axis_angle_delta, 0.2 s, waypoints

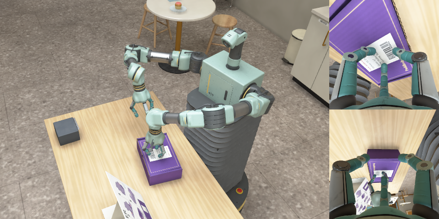R 431 -201 980, -1 27 -96, -65 73 21, 74, tips 0 -45 147, 39 22 147, -39 22 147. L 506 -26 894, -2 1 -100, 91 -40 -2, 45, tips 0 30 147, 26 -15 146, -26 -15 146. Base. Camera 1201 770 2127, -51 -54 -67, -75 66 4

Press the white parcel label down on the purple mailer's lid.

right position: -0.1 0.0 0.0; rotation: -0.98 0.18 0.02 0.1; gripper: 7.4; thumb: 0.0 0.0 0.0; index: 0.0 0.0 0.0; middle: 0.0 0.0 0.0
left position: 3.0 -1.4 0.1; rotation: -0.42 -0.91 -0.01 4.3; thumb: 0.0 0.0 -0.1; index: 0.0 0.0 0.1; middle: 0.0 0.0 0.0
base: 0.0 0.0 0.0
